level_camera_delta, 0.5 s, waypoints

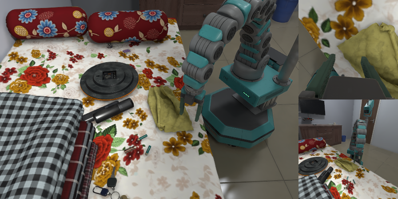R 155 700 620, 0 100 1, -85 0 53, 56. Camera 771, -1 70 71, 100 1 0

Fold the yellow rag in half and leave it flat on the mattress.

R501509498500548500486
